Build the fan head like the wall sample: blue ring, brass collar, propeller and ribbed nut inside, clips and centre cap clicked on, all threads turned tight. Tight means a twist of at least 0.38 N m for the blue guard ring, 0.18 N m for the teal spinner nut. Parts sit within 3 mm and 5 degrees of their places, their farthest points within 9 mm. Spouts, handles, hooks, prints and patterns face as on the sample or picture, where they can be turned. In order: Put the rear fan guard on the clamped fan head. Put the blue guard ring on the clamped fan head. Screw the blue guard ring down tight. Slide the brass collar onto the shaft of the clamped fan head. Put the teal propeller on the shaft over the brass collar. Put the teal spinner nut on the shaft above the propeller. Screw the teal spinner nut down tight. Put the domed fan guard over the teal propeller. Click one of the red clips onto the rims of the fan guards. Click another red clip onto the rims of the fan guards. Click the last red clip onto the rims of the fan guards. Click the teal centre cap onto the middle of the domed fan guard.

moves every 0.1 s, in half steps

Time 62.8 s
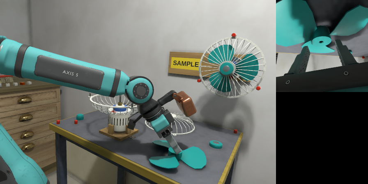C512 R537576392559581505491500600058

R514518498
hold
R502502499
R500500500500500500460
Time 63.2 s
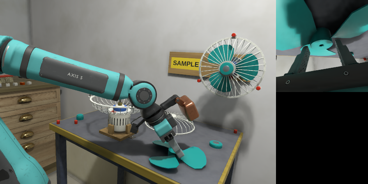C512 R539579392559581505491500600058

R500500500501500502460
R500498500501500502460
R499498498500500500490
R499496498500500500490
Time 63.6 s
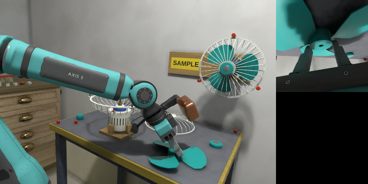C512 R539579392558581505491500600044

R499486498500500500490
R498470501
R494442502501502502500
R488416503501504502500
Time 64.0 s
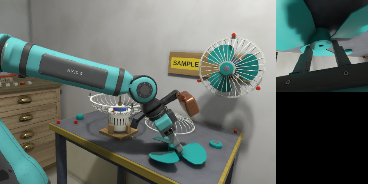C512 R538573392558581505491500600044

R481390505501504504500
R474376511499506504500
R463370518499506504500
R455374526499508504500
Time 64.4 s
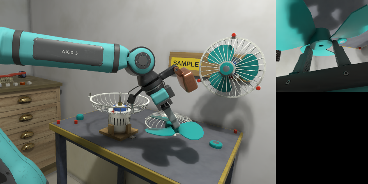C512 R533553394556583503495500600044

R444382538501508504500
R434396549501508504500
R430416556501508502500
R431436558500508500500
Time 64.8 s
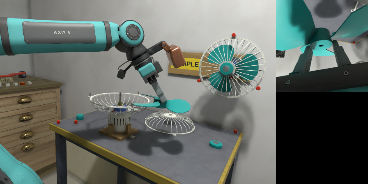C512 R522536402555583500500501600044

R435452559500508500500
R437462558500508500500
R439468560500508500500
R439472560502508499500
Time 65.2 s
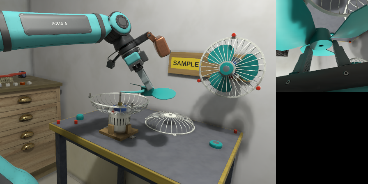C512 R512529412556583497505501600044

R441476559502508499500
R441480559502508499500
R439482560499508498500
R438486562499510498500
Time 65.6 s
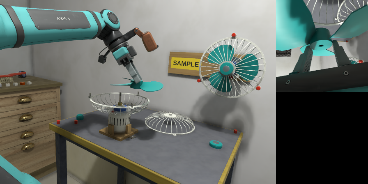C512 R501526421557582494510500600044

R435488565499510498500
R433496566500510500500
R435516565499510498500
R439536560499510498500
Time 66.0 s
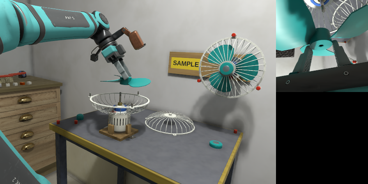C512 R491525431558581491516500599044

R458548542
R477546523
R492530508501502502500
hold
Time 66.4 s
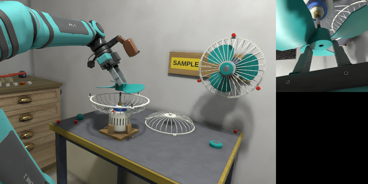C512 R487532435558581489519500598044

R498504501
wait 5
R498498501
hold
hold
R498500501
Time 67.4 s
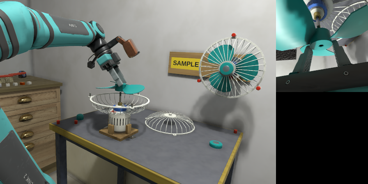C512 R487533436557581489519500598044

R498502501499498498500
R498508501
R498514501
R500522500
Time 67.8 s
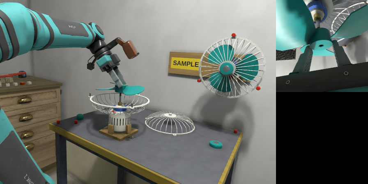C512 R486534436558581490518500598044

R499532498
R499544498
R498550499
R498546501
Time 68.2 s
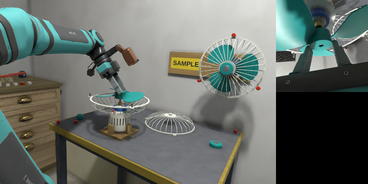C512 R486542436558581489518500598044

R498536501
R498522501
hold
hold
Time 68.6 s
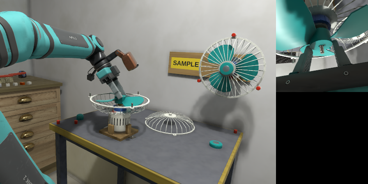C512 R486545436558581490518500598044

hold
R498500501500500500512
hold
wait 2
R496492499
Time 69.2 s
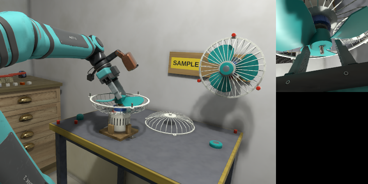C512 R486546436558581489518500598056

R490484501
R473470507501498502500
R453456519502492506500
R434454532501482512500
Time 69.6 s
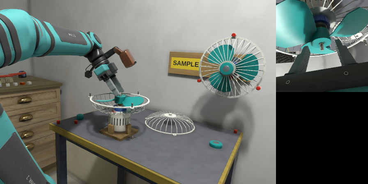C512 R484543436558581490517500598056

R421462546501472518500
R416480556500464523500
R413494563500460525500
R414508564498460525500
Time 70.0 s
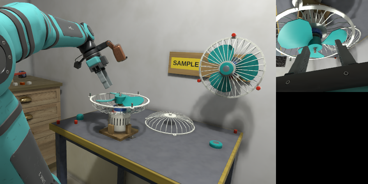C512 R470537445549587500499501600056

R416516564498460525500
R417524562497460528494
R418530557497460528500
R421540554495460526500
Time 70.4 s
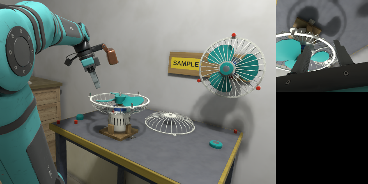C512 R456540455535593508476501597050

R424550549492460525500
R429560546490460525500
R433570543490460525500
R438578537490460525500
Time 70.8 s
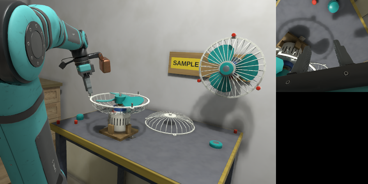C512 R444550463520598509454501589050

R441584534488460524500
R446590529487462522500
R453594525487464520500
R463586518488470516500
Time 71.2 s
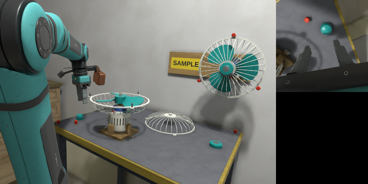C512 R435564468506600504436500576050

R476566511491478513500
R485542504
hold
R498506499
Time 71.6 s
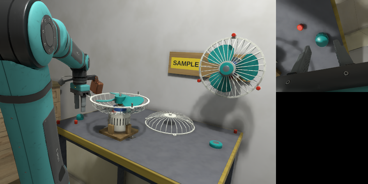C512 R431574470500600500428500570050

R500500500500498500500
hold
hold
R499508498
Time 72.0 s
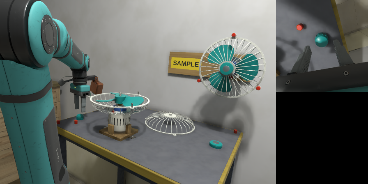C512 R431574470500600500428500569050

R499520496
R499536498
R498546499
R498546499
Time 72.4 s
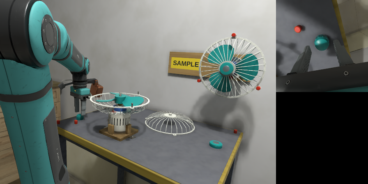C512 R431579470500600500428500569050

R498538499
R499522496
hold
hold
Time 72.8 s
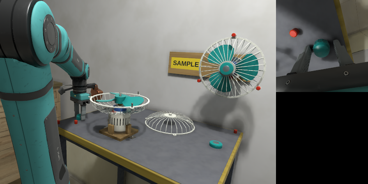C512 R431584470500600500428500569050

R499500498500500500493
hold
R500498500500500500493
hold
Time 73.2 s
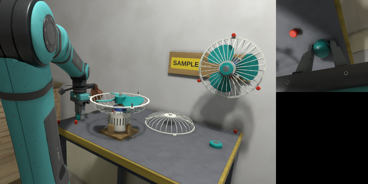C512 R431584470500600500428500569036

R499498498500500500493
hold
R499498498500500500493
hold
R499496498500500500493
R499486498
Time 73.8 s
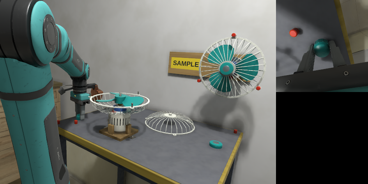C512 R431584470500600500428500569032

R501470498500498500500
R509440494500488500500
R519414487500478500500
R531392477500466500500
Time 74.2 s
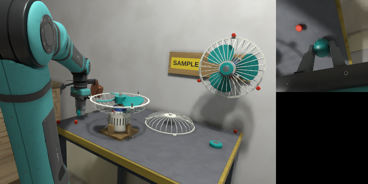C512 R433576469500600500424500565032

R542382470500460500500
R550382464500454500500
R556388460500452500500
R559396459499452498500
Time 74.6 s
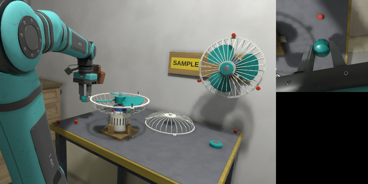C512 R440557464499600500410499544032

R563402456499452498500
R570412452499452498500
R577422446500452500500
R584434442500452500500
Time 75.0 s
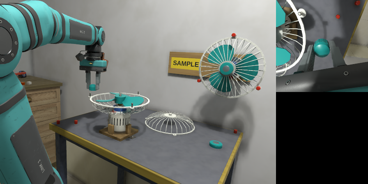C512 R452542457499600500402499518032

R587444439499452498500
R591452438499452498500
R591458438499454498500
R591468438499454498500
